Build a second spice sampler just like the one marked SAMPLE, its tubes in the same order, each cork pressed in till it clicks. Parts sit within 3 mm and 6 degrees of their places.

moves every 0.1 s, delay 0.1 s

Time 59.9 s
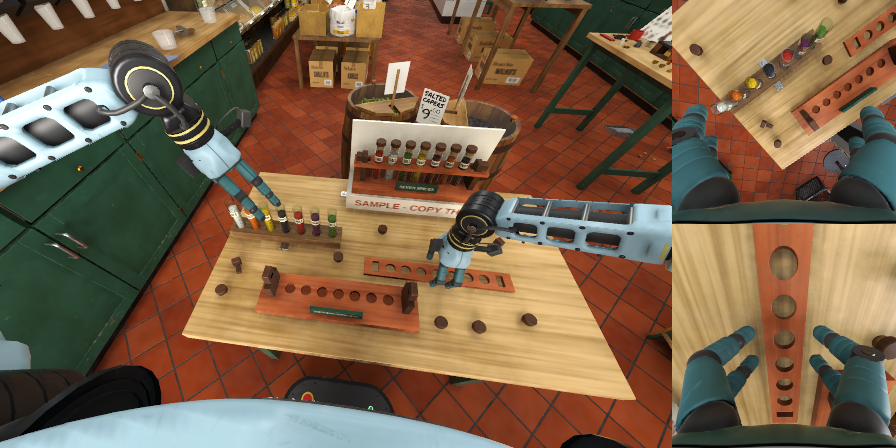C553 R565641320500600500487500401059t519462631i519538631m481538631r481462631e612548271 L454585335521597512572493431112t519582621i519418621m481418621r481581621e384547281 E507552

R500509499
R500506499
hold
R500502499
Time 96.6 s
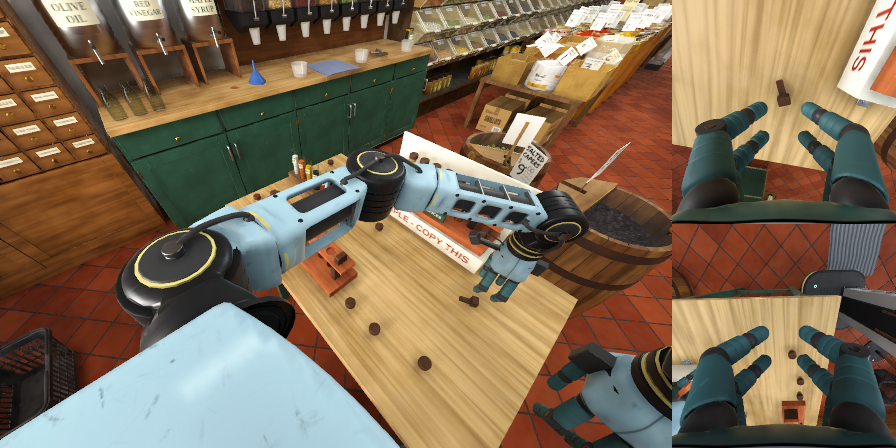C547 R573599259500600500422500437030t519477631i519523631m481523631r481477631e604530191 L588627319499600500556501583034t519525631i519475631m481475631r481525631e512561327 E550547

L508520495500482499500
L503514498
L500508500
L499504500
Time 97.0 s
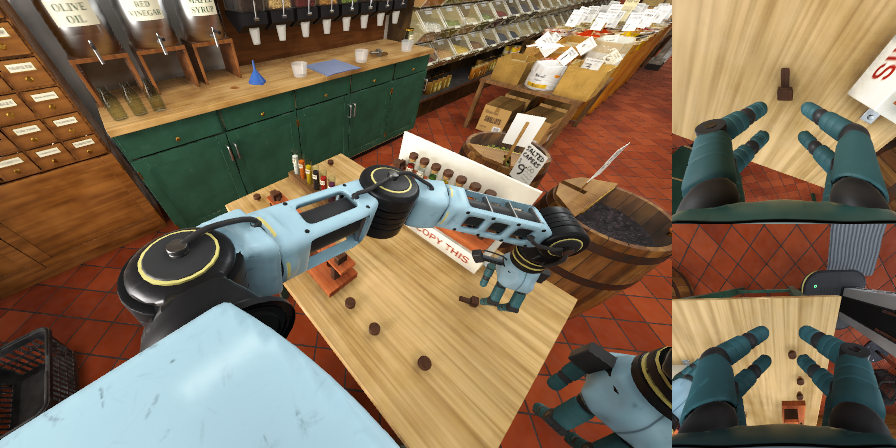C547 R573599259500600500422500437030t519477631i519523631m481523631r481477631e604530191 L592634317499600499538501593034t519525631i519475631m481475631r481525631e516565322 E550547

hold
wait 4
R499499500 L498500500
R498499501 L498500501
hold
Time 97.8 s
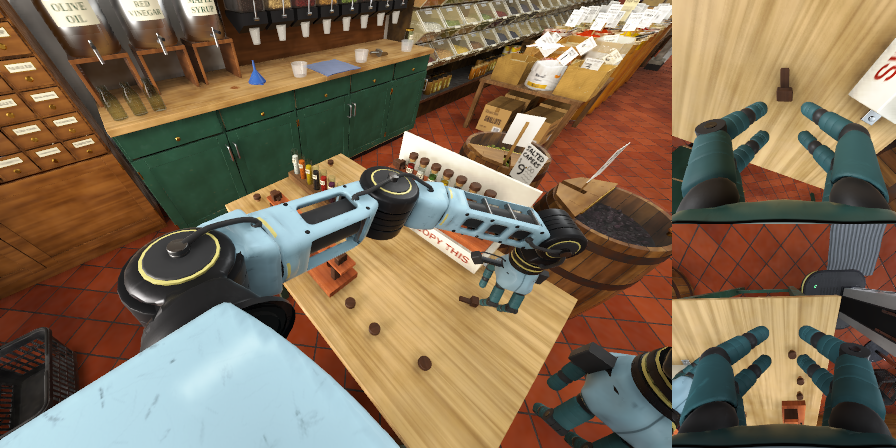C547 R573599259500600500422500437030t519477631i519523631m481523631r481477631e604530191 L592634317500600500538500593034t519525631i519475631m481475631r481525631e516565322 E550547

hold
L498499500
hold
hold
L498507499
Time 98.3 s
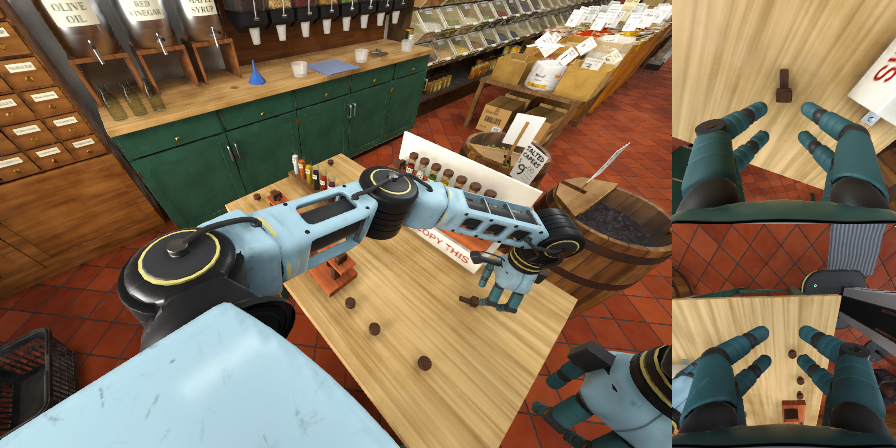C547 R573599260500600500422500437030t519477631i519523631m481523631r481477631e604530191 L592635317500600500538500593034t519525631i519475631m481475631r481525631e516565322 E550547

L498515499
L498523499
L499526499501500499500
L499524499
